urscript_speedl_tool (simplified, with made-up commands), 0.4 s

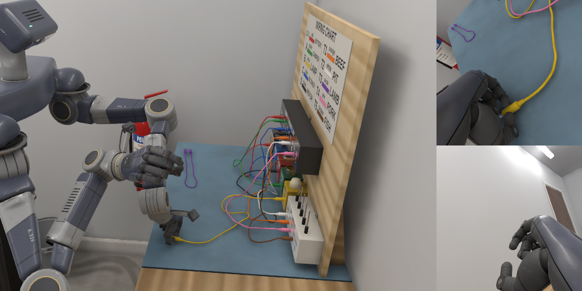R -44 403 761, 98 16 -15, 0 -71 -70, 11, tips 18 29 107, 18 66 108, 6 44 74, -10 40 66, -21 39 60. L -86 786 1006, 0 100 0, -26 0 -96, 0, tips 17 -36 105, 19 -56 107, 7 -44 66, -10 -40 59, -21 -40 53. Base. Camera 786, 3 41 91, 100 -7 0

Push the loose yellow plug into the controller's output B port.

right: speedl(in_tool([0.000, 0.000, 0.000, 0.00, 0.00, 0.00]), a=5)
right: rq_move(227)
right: set_thumb([0.000, 0.000, 0.000])
right: set_index([0.000, 0.000, 0.000])
right: set_middle([0.000, 0.000, 0.000])
right: set_ring([0.000, 0.000, 0.000])
right: set_little([0.000, 0.000, 0.000])
left: speedl(in_tool([0.010, 0.000, -0.071, 0.00, 0.00, 0.25]), a=5)
left: rq_move(255)
left: set_thumb([0.000, 0.000, 0.000])
left: set_index([0.000, 0.000, 0.000])
left: set_middle([0.000, -0.003, -0.004])
left: set_ring([0.000, 0.000, 0.000])
left: set_little([-0.001, -0.002, -0.004])
set_base([0.000, 0.000, 0.000])
